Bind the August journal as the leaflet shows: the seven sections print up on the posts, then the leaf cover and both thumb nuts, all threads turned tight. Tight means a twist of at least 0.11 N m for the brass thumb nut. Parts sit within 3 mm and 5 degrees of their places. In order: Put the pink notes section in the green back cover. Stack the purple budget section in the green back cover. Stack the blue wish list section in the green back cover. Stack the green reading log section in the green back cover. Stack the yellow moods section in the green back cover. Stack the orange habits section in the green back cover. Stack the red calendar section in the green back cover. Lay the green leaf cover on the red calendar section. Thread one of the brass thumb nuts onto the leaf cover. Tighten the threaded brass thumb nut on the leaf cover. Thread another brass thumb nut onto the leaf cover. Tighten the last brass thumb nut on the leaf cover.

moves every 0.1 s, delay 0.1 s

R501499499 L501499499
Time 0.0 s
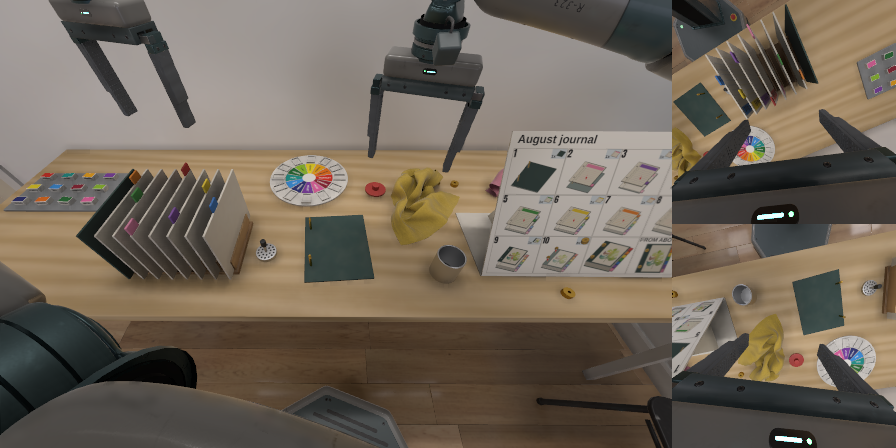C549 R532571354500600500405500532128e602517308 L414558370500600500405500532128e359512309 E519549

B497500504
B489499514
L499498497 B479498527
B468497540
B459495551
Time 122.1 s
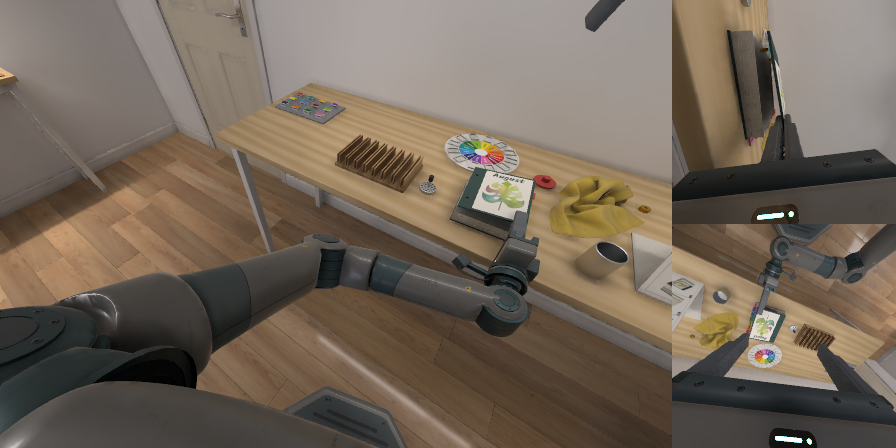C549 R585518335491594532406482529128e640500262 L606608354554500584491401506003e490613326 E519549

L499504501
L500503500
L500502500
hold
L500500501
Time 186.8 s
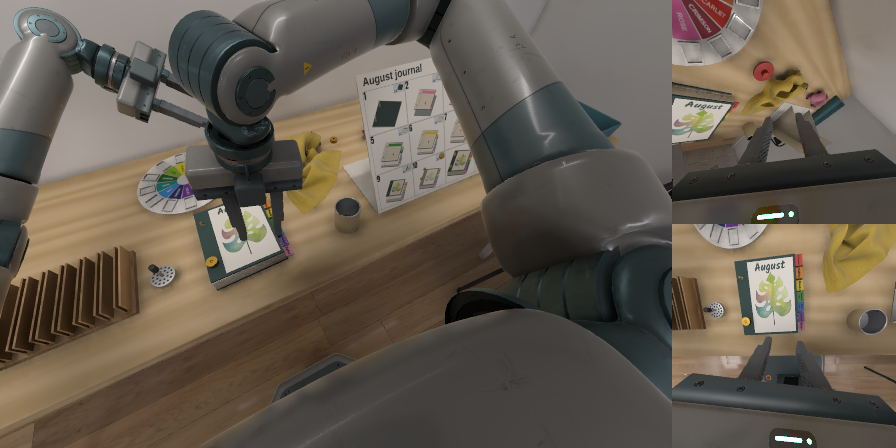C554 R466590314487599505596512526046e538523367 L438580383578560516511460591044e378570292 E473554

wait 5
R500499499
R499499499
hold
hold
hold
B501499499
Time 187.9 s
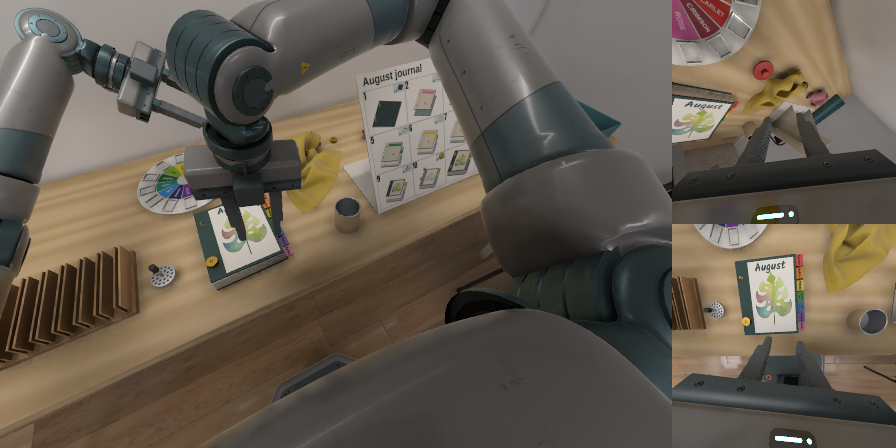C554 R466590314487599504596512526046e537523367 L438580383578560516512460591046e378570292 E473554

B505493489
B512482472
B518471456
B522465448
B521466450
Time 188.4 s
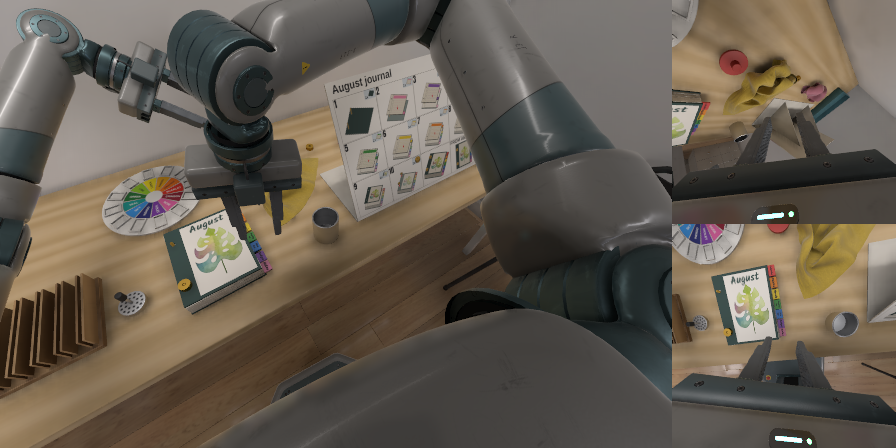C554 R466590315487599505596511526046e535523367 L439580383579560516511460591046e377570289 E473554

B516474462
B508487480
hold
R496498494
hold
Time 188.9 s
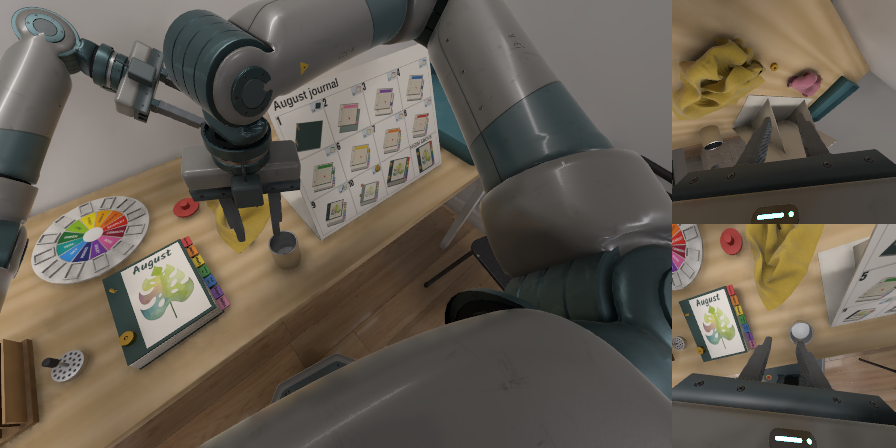C554 R465590313487599504596512526046e537523367 L437580382578560516512460591046e378570292 E473554

hold
hold
hold
hold
hold
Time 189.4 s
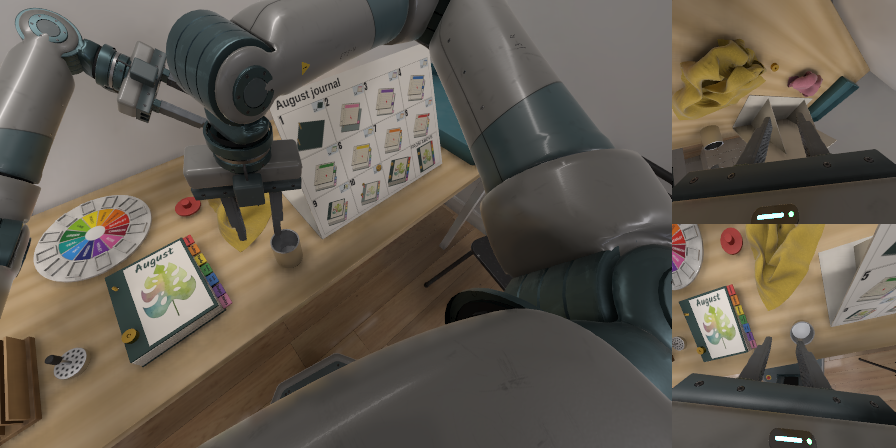C554 R466590314487599504596512526046e537523367 L438580383578560516512460591046e378570292 E473554

hold
hold
L503502502498497504500
L505505504496494508500
L509509507493491512500
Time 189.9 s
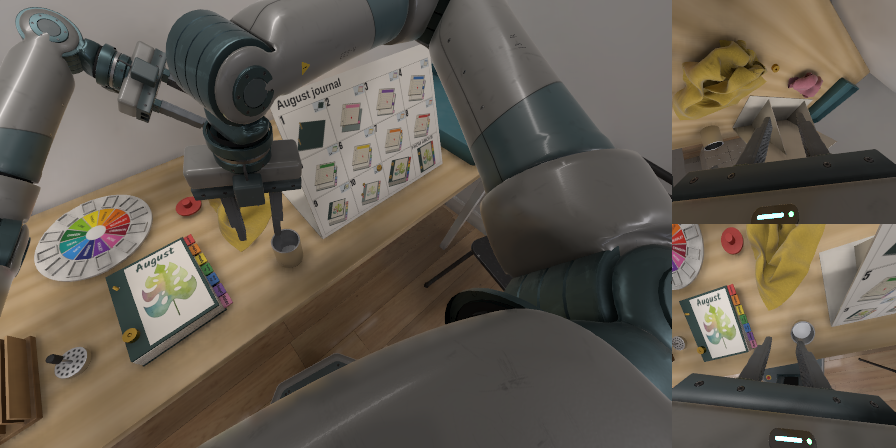C554 R466590314487599504596512526046e537523367 L438580383577562517511462592046e379570292 E473554

L510511509491489516500
L511513511490487518500
L511514511489486519500
L511514511489486519500
L510513510490486519500
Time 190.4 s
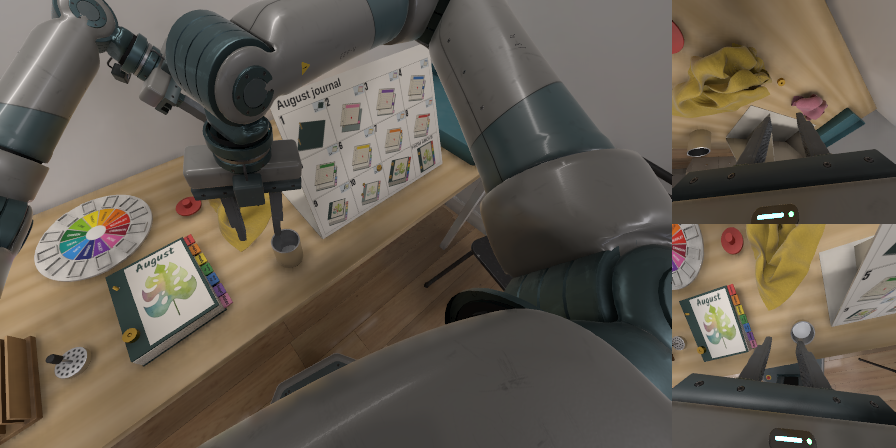C554 R466590314487599505596512526046e537523367 L442586387558579518503476597046e382563297 E473554

L510513510490486519500
L510512509490486519500
L510512510489486519500
L510512509489486519500
L510511509489486519500
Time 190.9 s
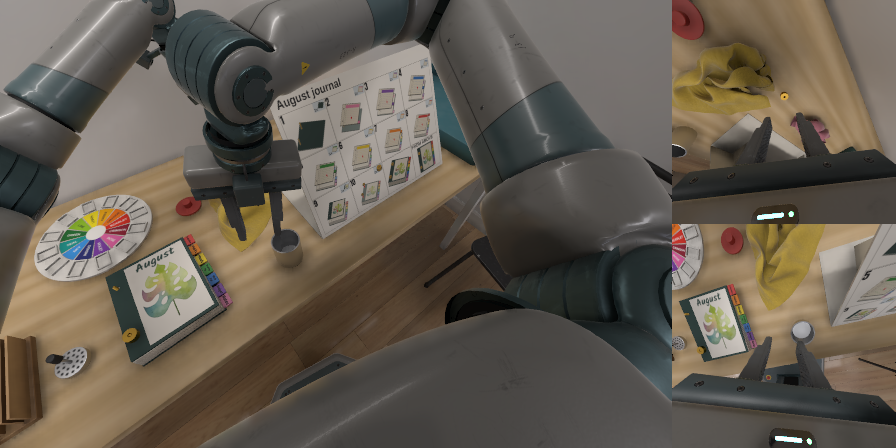C554 R466590314487599505596512526046e537523367 L446591392532594513488490599046e394553305 E473554

L510513508490486520500
L509521507490487519500
L509530507491488517500
L506542504493491513500
L503549502
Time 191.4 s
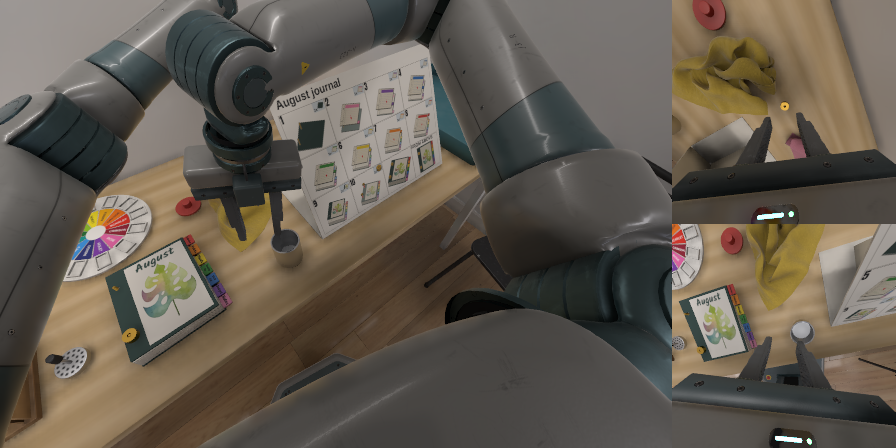C554 R466590314487599505596512526046e537523367 L450600396505600502471500596046e417546314 E473554

L501549499499497504500
L499542498500499502500e507521501
L500527498
hold
hold
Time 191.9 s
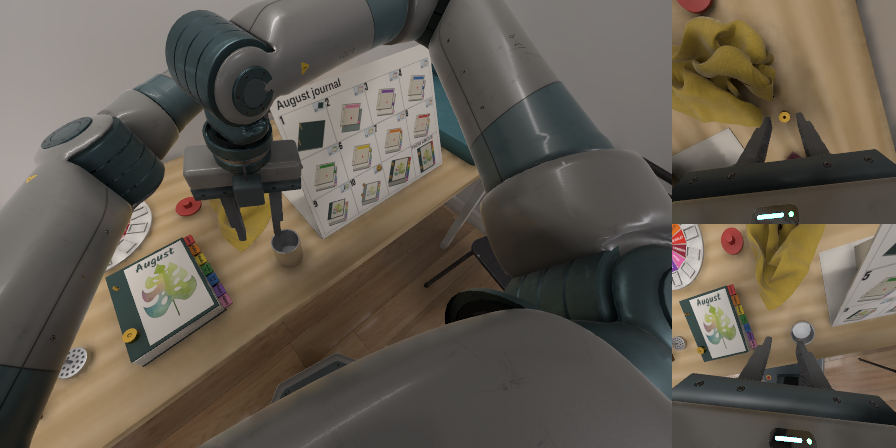C554 R466590314487599504596512526046e537523367 L451617396500600500468500595046e424554315 E473554

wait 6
L499499498
hold
hold
L499503498
L499507498
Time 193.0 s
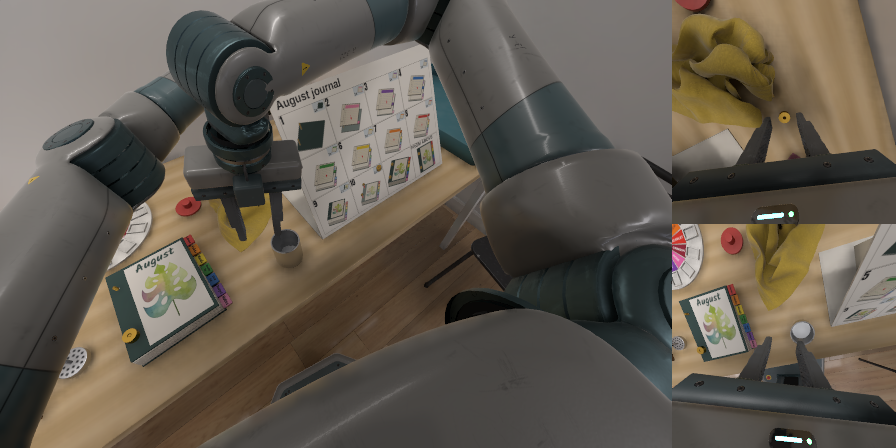C554 R466590314487599504596512526046e537523367 L451618396500600500468500595046e424554315 E473554

L499510498
L499510498
L499506498
hold
L499500498
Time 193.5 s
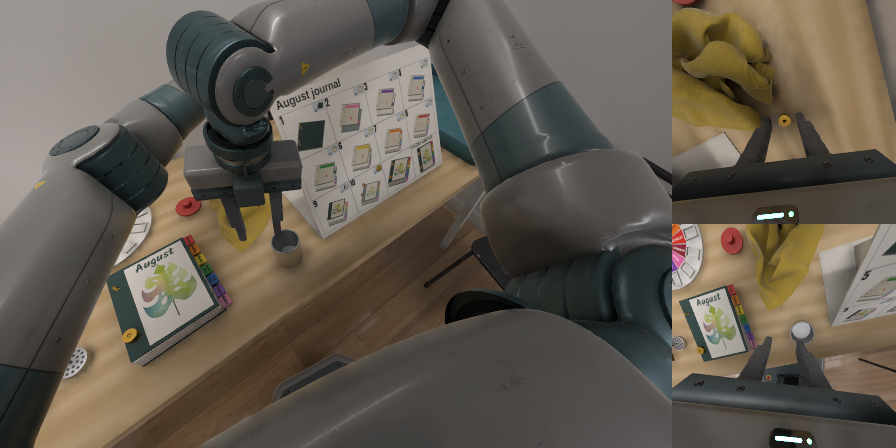C554 R466590314487599504596512526046e537523367 L451622396500600500468500595046e424556315 E473554

L499499498500500499460
L499499498500500499460
L500499498500500500460
L500499498500500500480
hold
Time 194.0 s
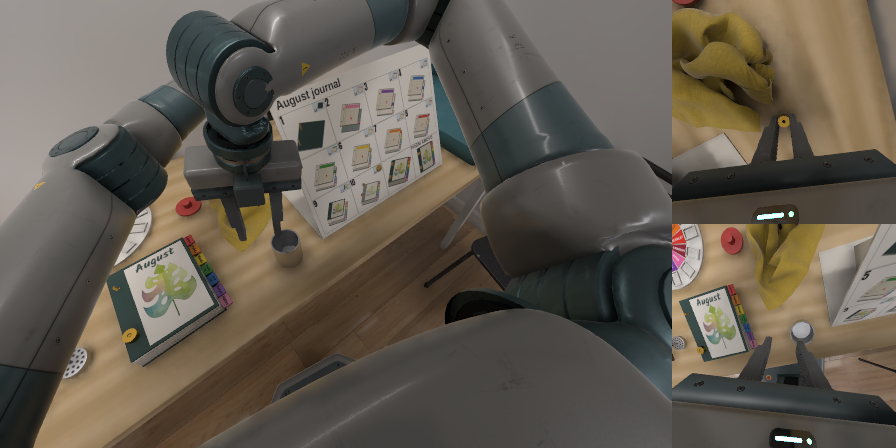C554 R466590314487599504596512526046e537523367 L450622396500600500468500595020e424557315 E473554

hold
L500486498
L500471498501500500500
L499452498
L496441496
L486441488
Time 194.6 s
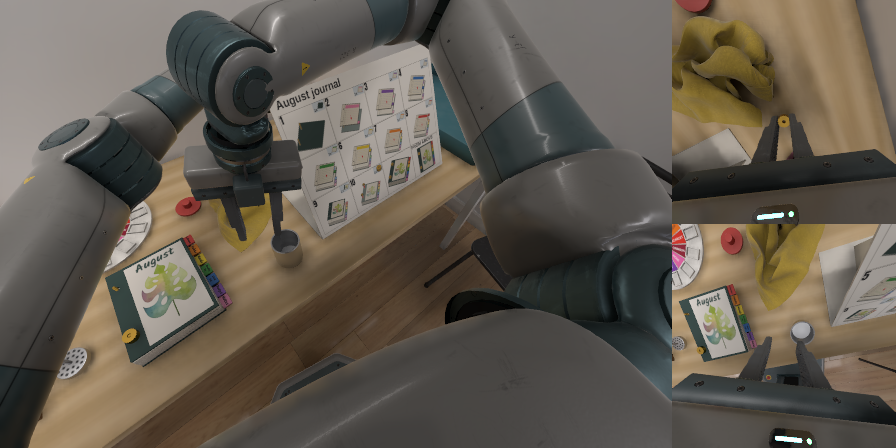C554 R466590314487599504596512526046e537523367 L451615396500600500468500595020e423553315 E473554

L474449479e464475492
L460468469
L450485463
L445497459
L443503458
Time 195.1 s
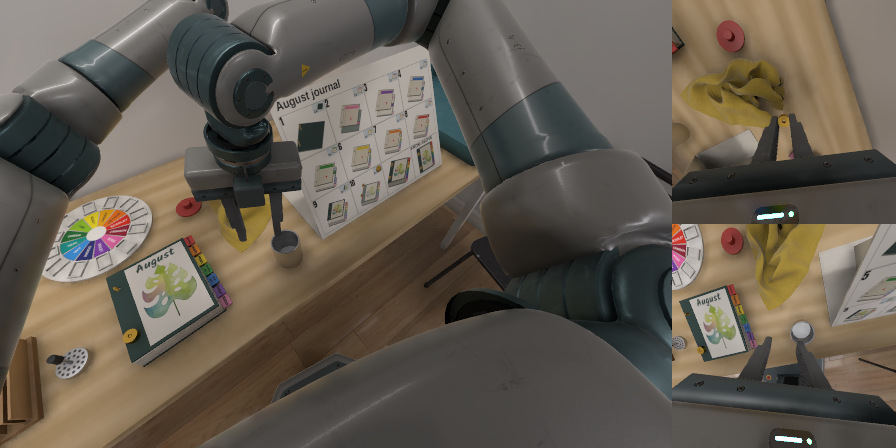C554 R466591314487599504596512526046e537524367 L440598388500600501468499595020e406546310 E473554

L443505457
L443506456e440505464
L443505456e441497459
L445505454499501500500e445495458
L449504451
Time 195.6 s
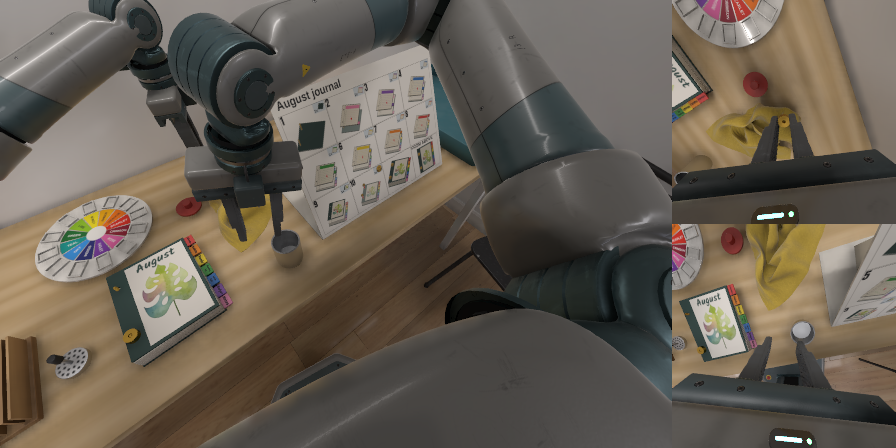C554 R466591314487599504596512526046e537524367 L416599372500600501468499595020e380549296 E473554

L454503447
L460502443
L467500438
L476498435e460497447
L483497432e463489446
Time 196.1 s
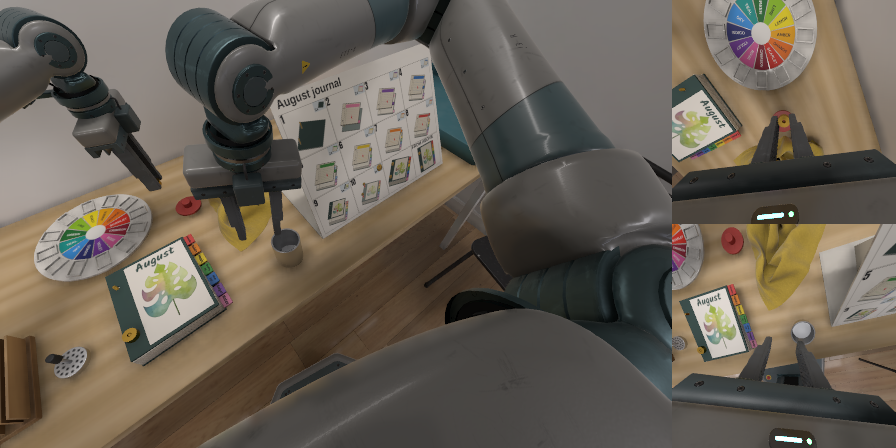C554 R466590314487599504596512526046e538523367 L398600351500600501469499595020e359550276 E473554

L490496430e468489447
L495495429
L498495429
L498495429
L498496430
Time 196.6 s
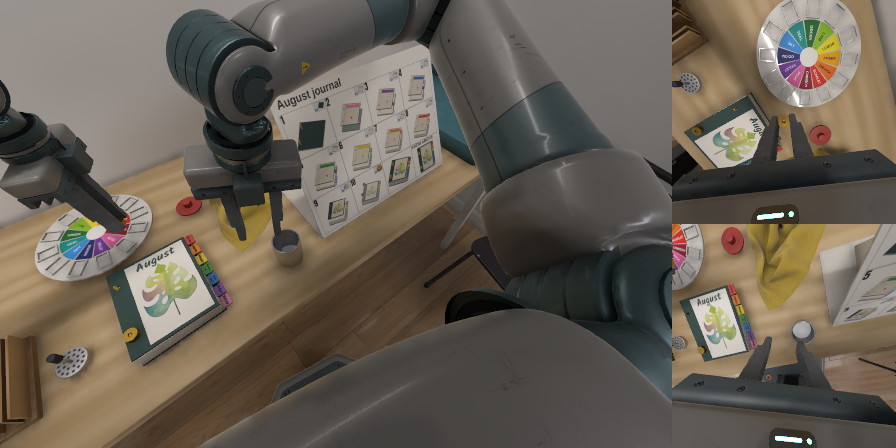C554 R466590314487599504596512526046e538523367 L393599323500600502469498595020e345547254 E473554

L498499433
L499509446499501500500
L500519462
L501527478
L501528490499496500500
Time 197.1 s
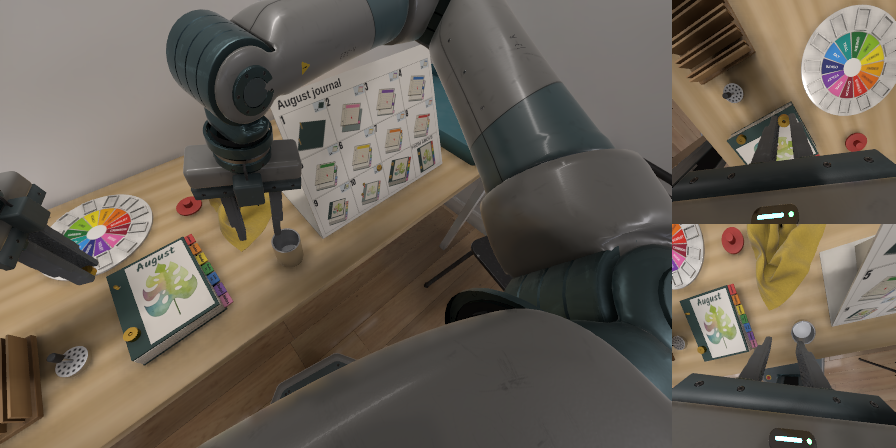C554 R466590314487599505596512526046e538523368 L392601299500600501469499595020e339549234 E473554

L501520496499477499500e499508495
L501510499500455500500e500502499
L502503500500439500500
L502500500500432500500
L502499500500429500500
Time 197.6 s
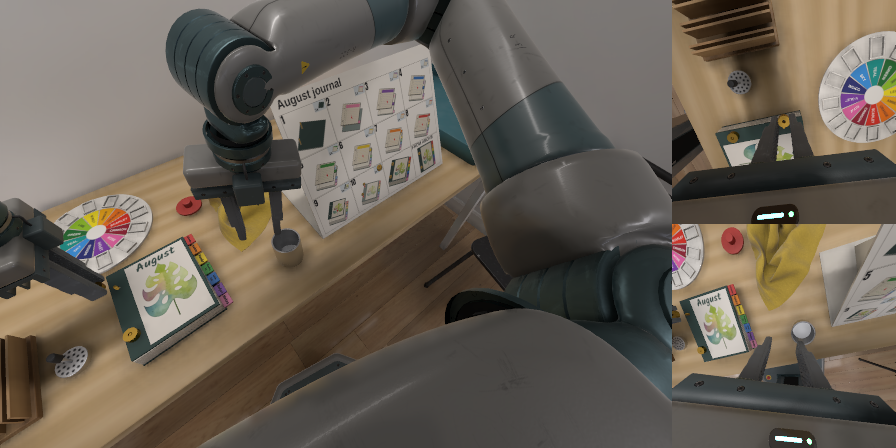C554 R466590314487599505596512526046e538523368 L392609296500600500435500576020e338551231 E473554

L501499500500428500500
L501498500500428500500e500498501
L501499499500428500500
L501498499500427500500
L501499499500427499500
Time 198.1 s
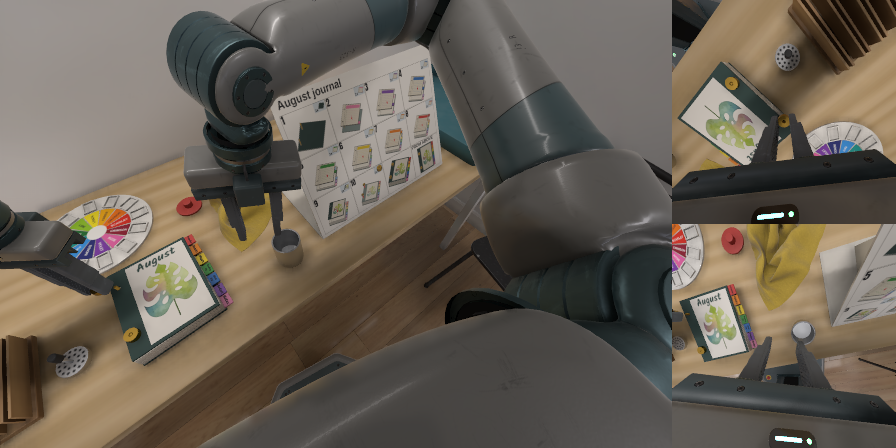C554 R466590314487599505596511526046e538524368 L392609296500600500401500486020e338552231 E473554

L501499500500427499500
L501499500500427499500e500498500
L501499500500428500500
L501499499500428500500
L502499499500428500500
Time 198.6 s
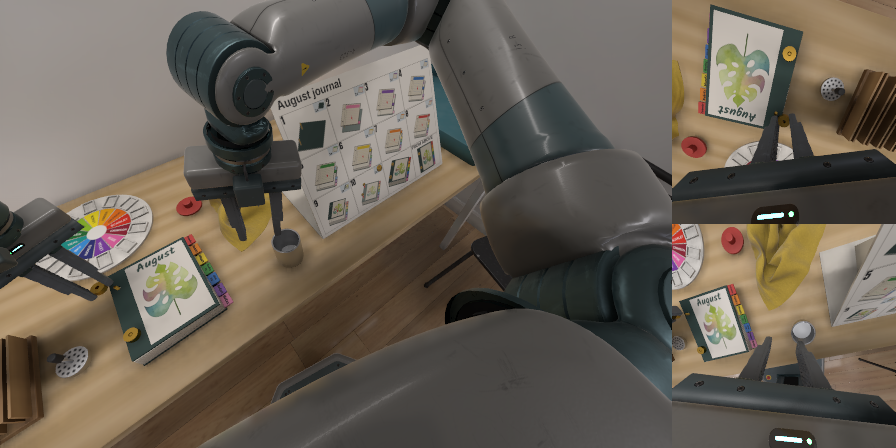C554 R466590314487599505596511526046e538523368 L392609296500600501461501408020e338551231 E473554

L501499499500431500500
L501499500500450500500
L501499500500472500500
hold
L501499499500496500500
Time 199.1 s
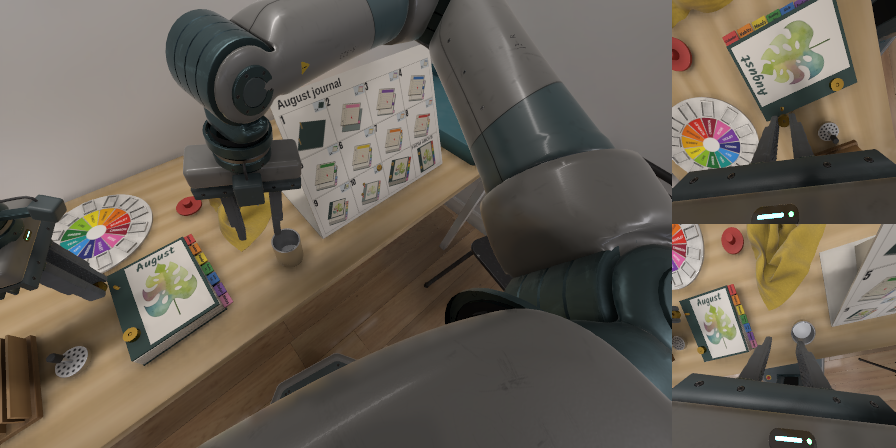C554 R466590314487599505596512526046e538523368 L392609296500600501540501408020e338551231 E473554

hold
hold
hold
L507499503
L512500505
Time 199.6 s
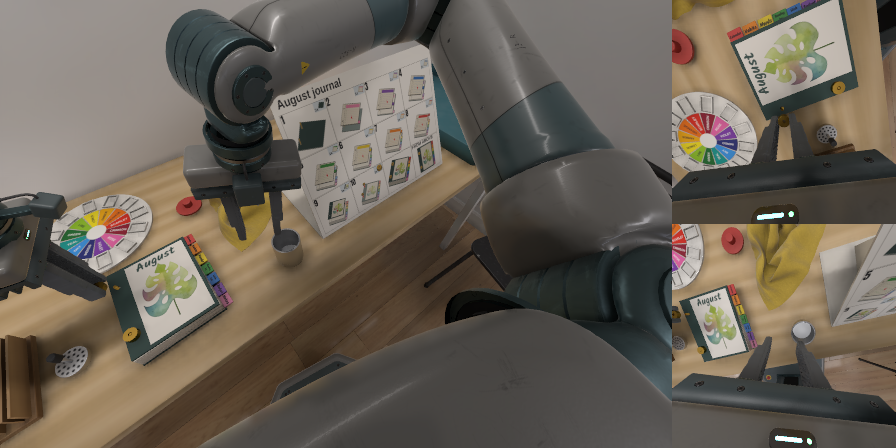C554 R466590314487599505596512526046e538523368 L392609296500600501544500410020e338551231 E473554

L514502506499500500500
L512503505
L508502503
hold
hold
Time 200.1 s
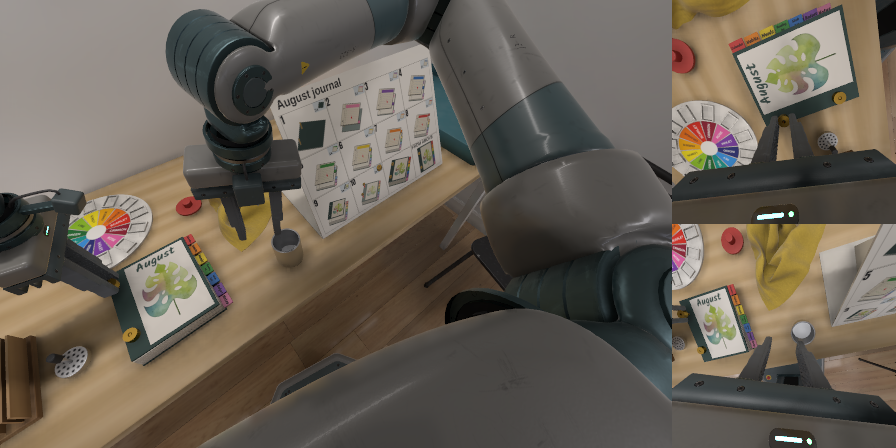C554 R466590314487599505596512526046e538523367 L396610298500600500544499410020e339552236 E473554

hold
hold
hold
L502499500
L502499501
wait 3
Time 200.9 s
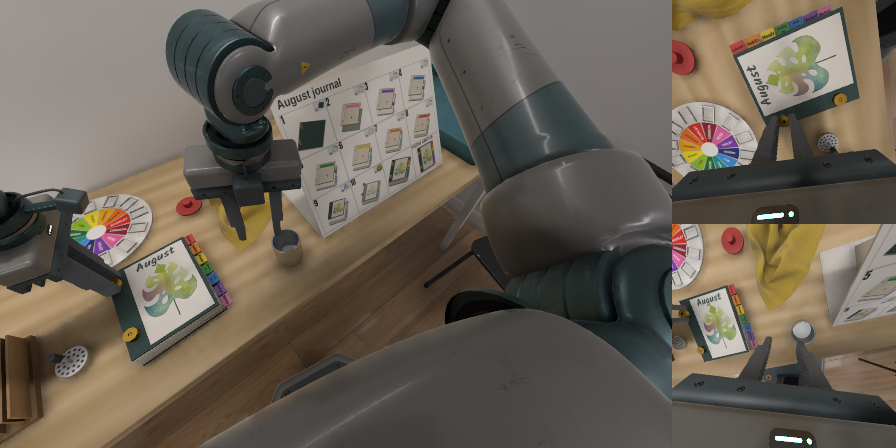C554 R466590314487599505596512526046e538523368 L396610299500600500544500410020e339552237 E473554

hold
L501500499
L500500499501500501500
L500501499
hold
L500501499
hold
L501501498
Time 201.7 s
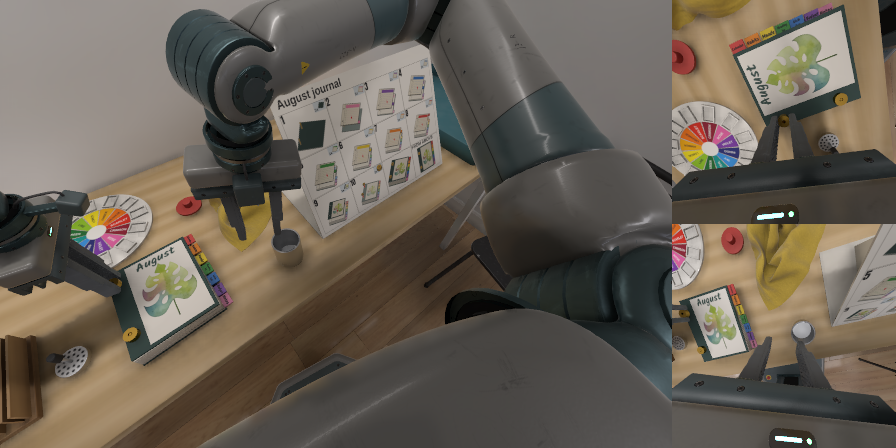C554 R466590314487599505596512526046e538523368 L396611299500600501544501410020e339552236 E473554

hold
L501500499
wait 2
L501500499499502500500
L501500499499514500500
L501501499500530500500
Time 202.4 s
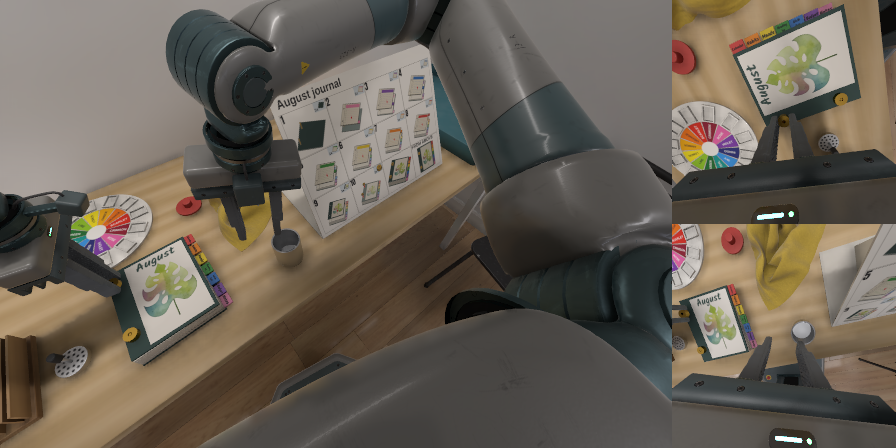C554 R466590314487599505596512526046e538523368 L396611299500600501543501410020e339552236 E473554

L501500499500542500500
L501500499500548500500
L501501499500550500500
L501501500500550500500
L501500500500551501500
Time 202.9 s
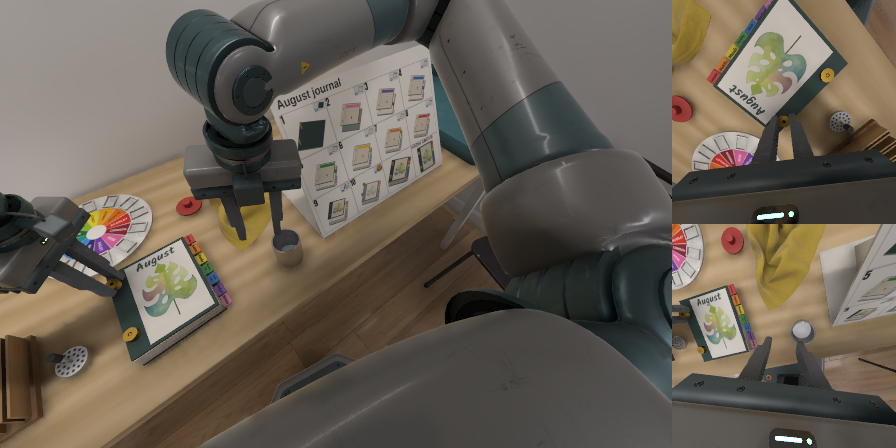C554 R466590314487599505596512526046e538523368 L396611299500600500492500400020e339553236 E473554

L500500500500551501500
L500500500500551500500
L501501500500551500500
L501500499500551500500
L502499499500550500500
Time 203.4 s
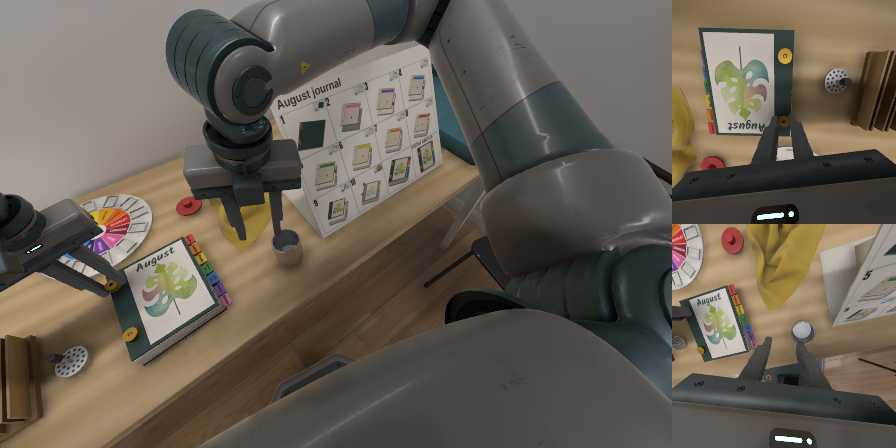C554 R466590314487599505596512526046e538523368 L396611299500600500428500430020e339554236 E473554

L501499499500550501500
L501500500500550501500
L501501500500550500500
L501501500500550500500
L501500499500551500500
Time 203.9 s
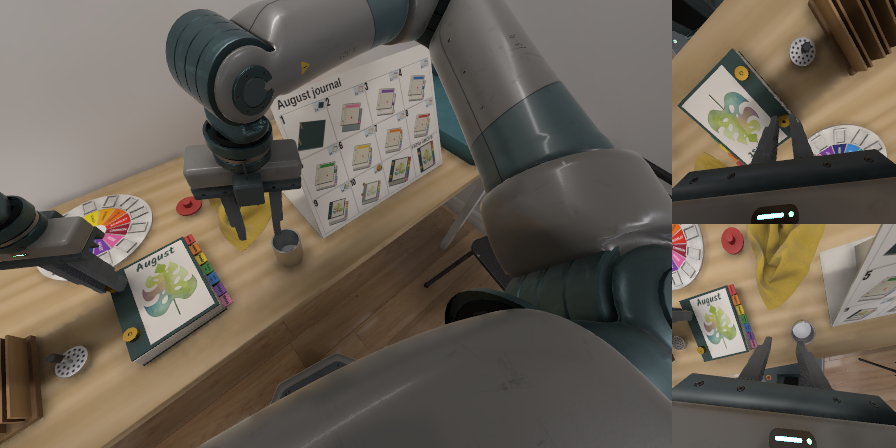C554 R466590314487599505596512526046e538523367 L396611299500600500400500494020e339555236 E473554

L501500499500551501500
L501500499500551501500
L501501500500550500500
L501501500500550500500
L501501500500550500500
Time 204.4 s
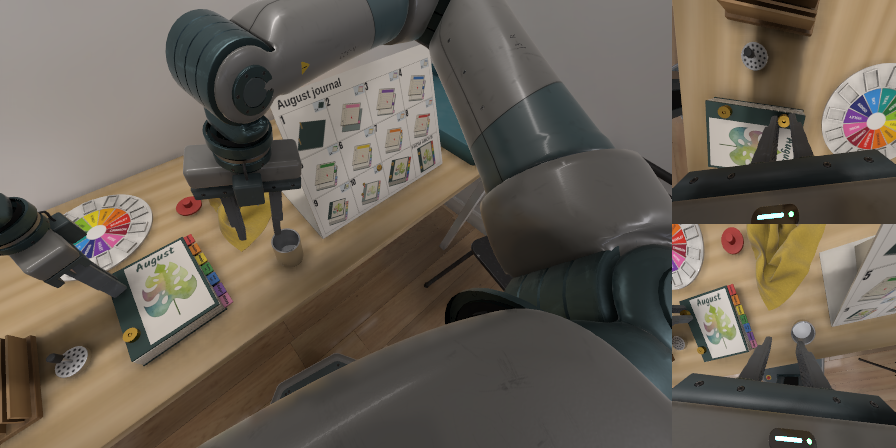C554 R466590314487599505596512526046e538523368 L396612298500600500421500561020e339556236 E473554

L501501500500550500500
L501501500500550500500
L501501500500551500500
L501501500500551500500
L501501500500551500500
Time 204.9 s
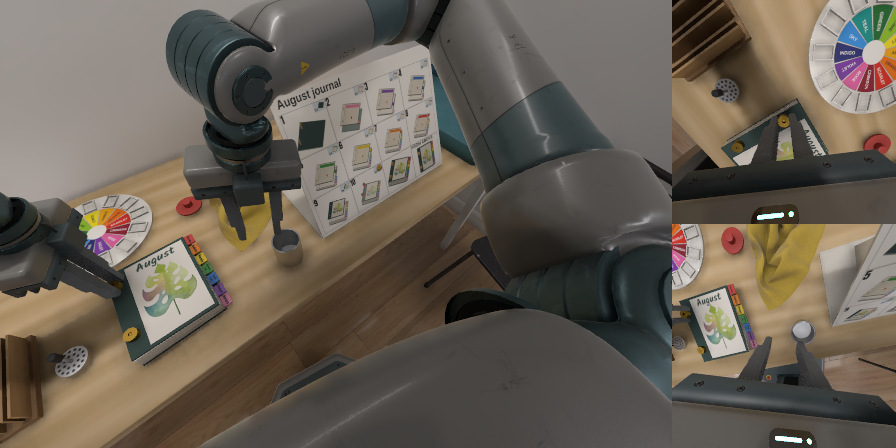C554 R466590314487599505596512526046e537523368 L396612298500600500480500598020e339556236 E473554

L501500500500550500500
L501500501500550500500
L501500501501550500500
L501500501501551500500
L501500501501551500500
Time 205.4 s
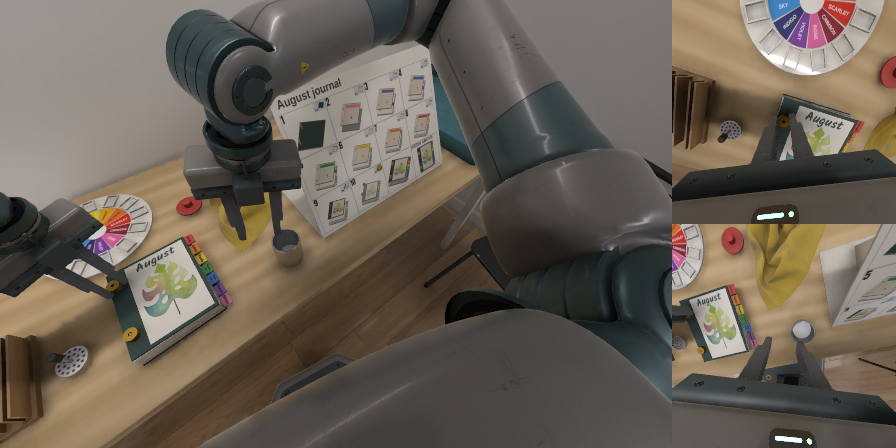C554 R466590314487599505596512526046e538523368 L396612298500600500549500587020e339557237 E473554

L501500501501550500500
L501500501501550500500
L501500501501550500500
L501500501501551500500
L501500501501551500500
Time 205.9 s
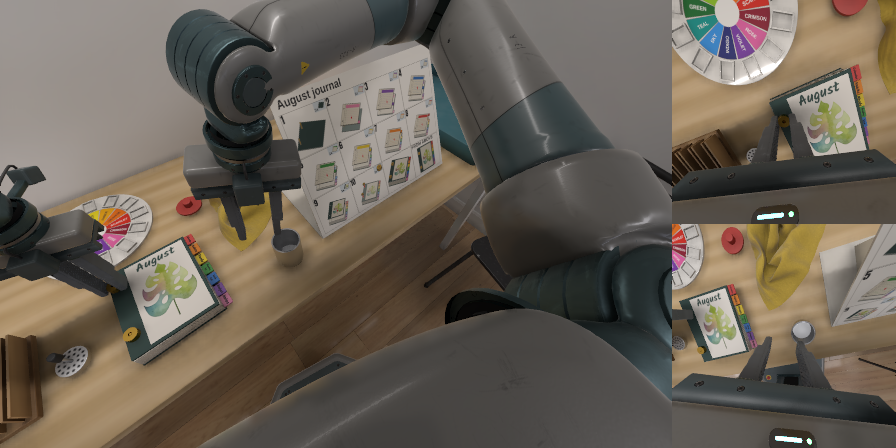C554 R466590314487599505596512526046e538523368 L396612298500600500594500534020e340557237 E473554

L502500501501551500500
L502500501500550500500
L502500501500550500500
L502500501500544500500
L502500501501530500500
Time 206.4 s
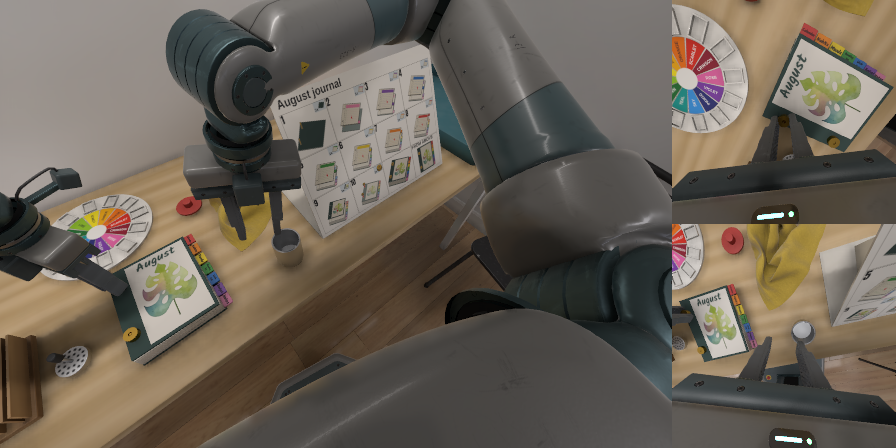C554 R466590314487599505596511526046e538523368 L396612298500600500593500464020e340558237 E473554

hold
hold
hold
hold
L501499500500500500500
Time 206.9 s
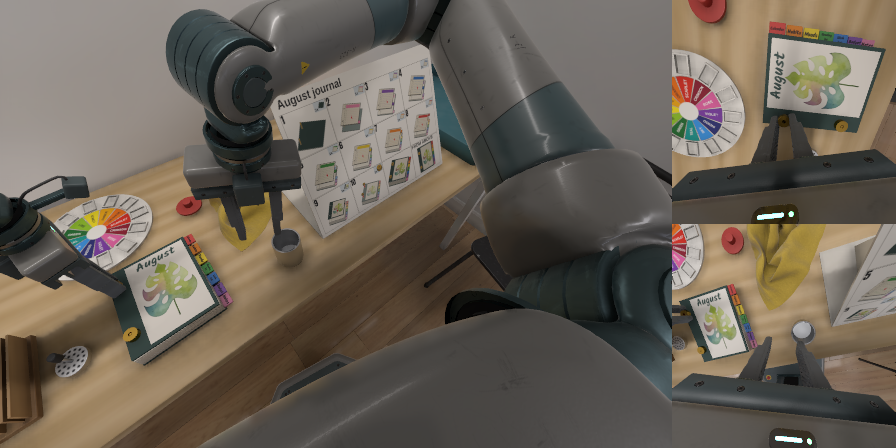C554 R466590314487599505596511526046e538523368 L396612298500600500581500441020e340558237 E473554

hold
hold
hold
L501499500500500500500
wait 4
L502500500501477500511
L502500501501455500500
L502500501501439500500
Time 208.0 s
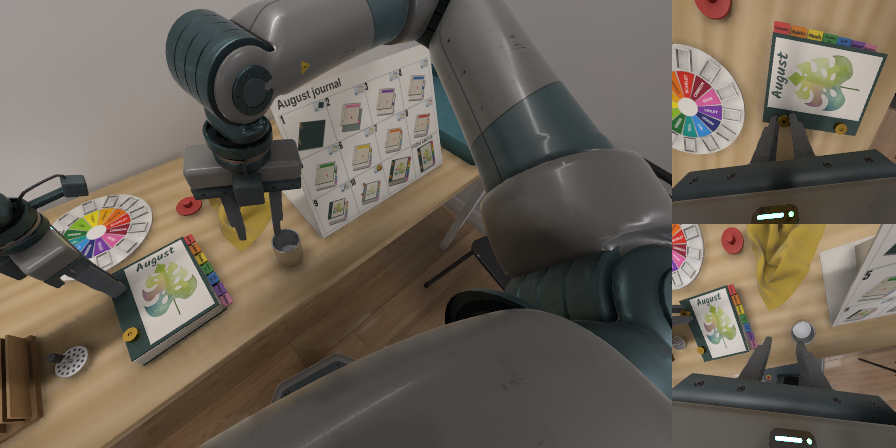C554 R466590314487599505596512526046e538523368 L396612298500600500587500451031e340558236 E473554

L502499500500433500500
L501498499500431500500
L501498499500430500500
L501498499500429500500e500499501
L501498500500429500500
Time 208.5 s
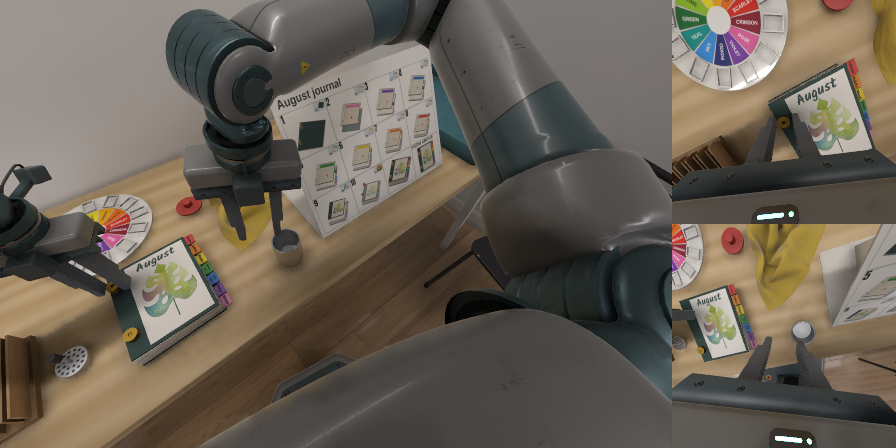C554 R466590314487599505596512526046e538523368 L396612298500600500591500542031e340559237 E473554

L501498500500429500500
L501498500500429500500
L501499499500430500500
L501499499500430500500
L501499499500430500500e500500500
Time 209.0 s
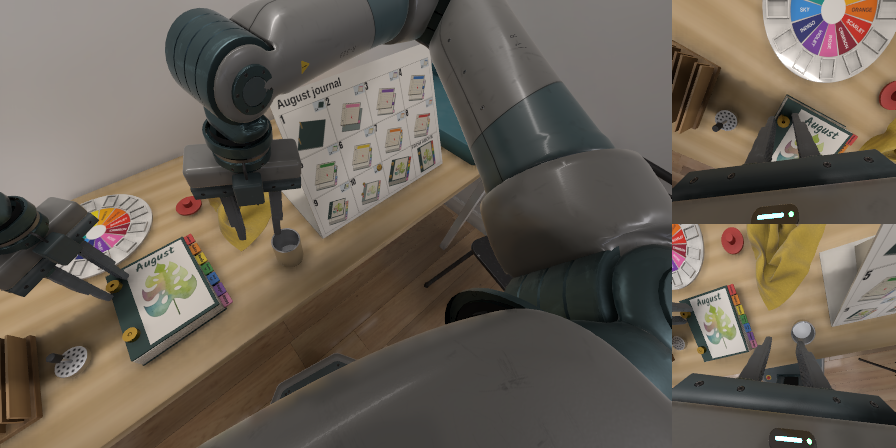C554 R466590314487599505596512526046e538523367 L396612298500600500514500599031e340559237 E473554

L501499500500429500500
L501499500500429500500
L501499500500429500500
L501499500500430500500
L502499499500430500500
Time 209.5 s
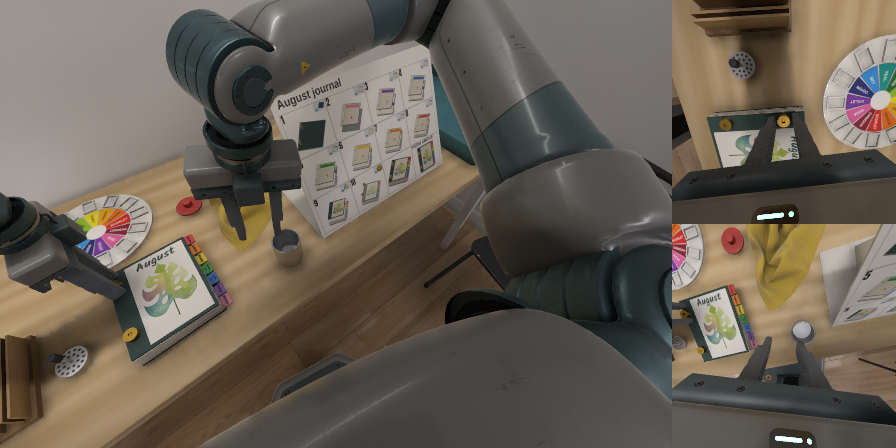C554 R466590314487599505596512526046e538523368 L396612299500600500432500573031e340559236 E473554

L502499499500430500500e500499501
L502499499500429500500
L501499500500429500500
L501499500500429500500
L501499500500429500500
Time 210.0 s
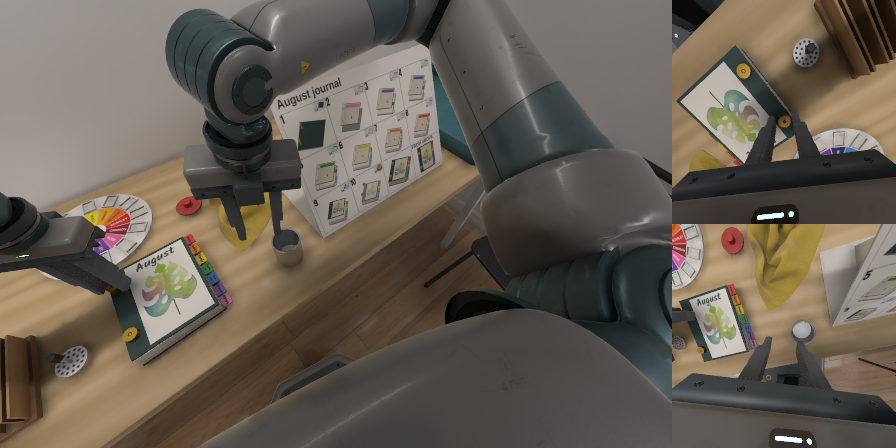C554 R466590314487599505596512526046e538523368 L396612299500600500404500473031e340559237 E473554

L501499499500430500500
L501499499500430500500
L501499499500430500500e499499499
L501499500500429500500
L501499500500433500500
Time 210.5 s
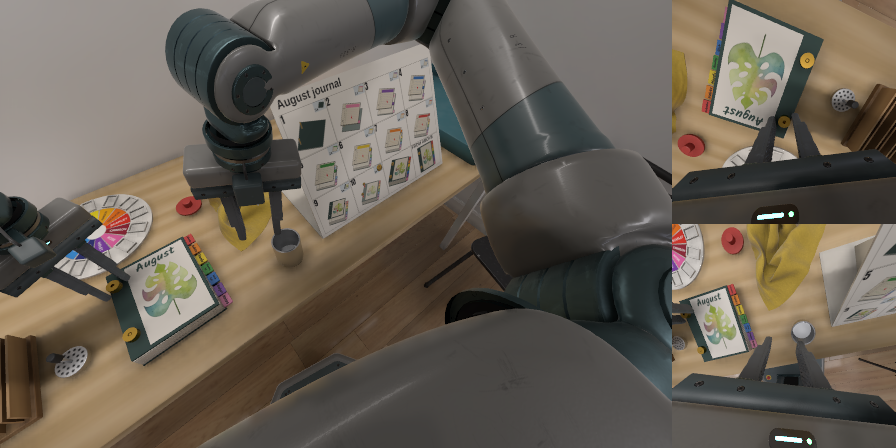C554 R466590314487599505596512526046e538523367 L396612298500600500470500404031e340560237 E473554

L501499500500451500500
hold
hold
L501499499501497500469
hold
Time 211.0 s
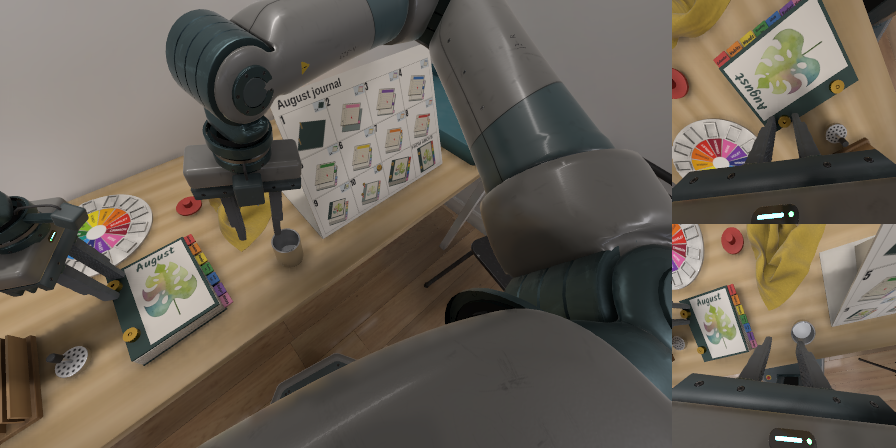C554 R466590314487599505596512526046e538523368 L396612299500600500523500403031e340559237 E473554

hold
hold
L501499500500504500500
L501499500500522500500
L501499500500543500500
L501499500500559501500
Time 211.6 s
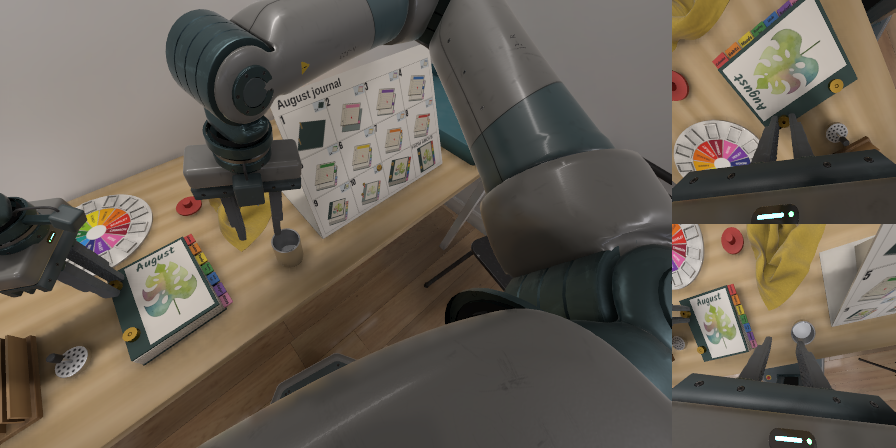C554 R466590314487599505596512526046e538523368 L396612299500600500516500401020e340560237 E473554

L501499500500567501500
L501499500500569500500
L501499500500570500500e500497501
L501499500500570501500
L501499500500571501500
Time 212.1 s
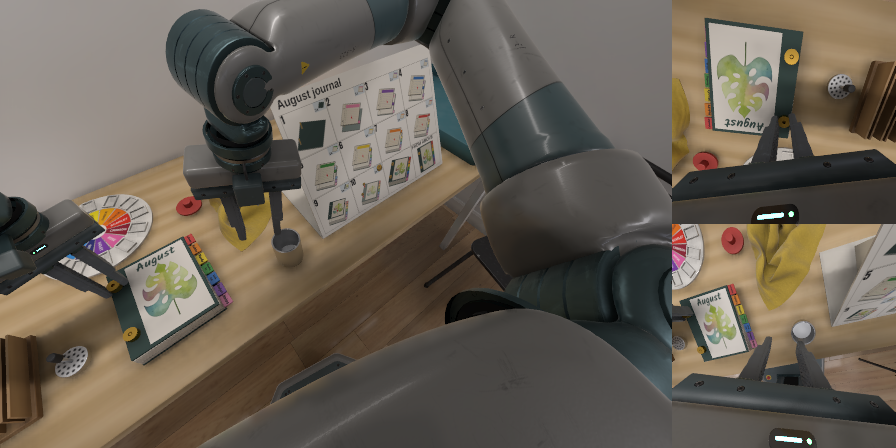C554 R466590314487599505596511526046e538523368 L396612299500600500433500426020e340560237 E473554

L501499500500571500500
L502499500500571500500
L502499500500571500500
L502499500500571501500
L502499500500570500500e500498501
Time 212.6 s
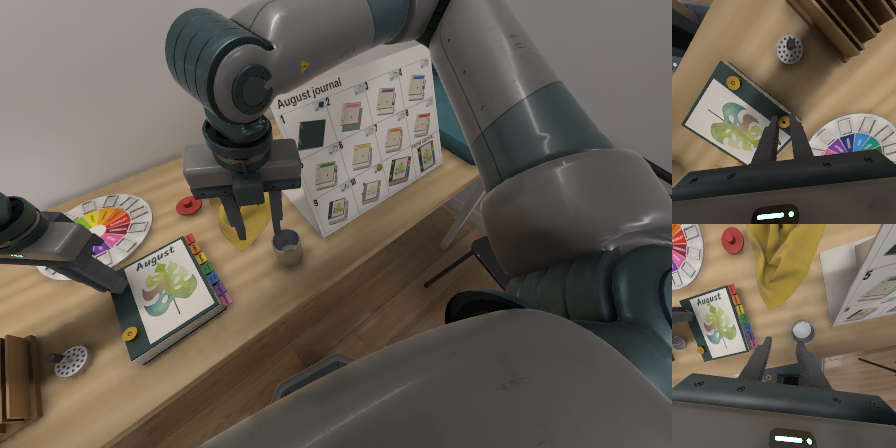C554 R466590314487599505596511526046e538523368 L396612299500600500401500516020e340559237 E473554

L502499500500570500500
L502499500500570500500
L502499500500571500500
L502499500500571500500
L502499500500571500500
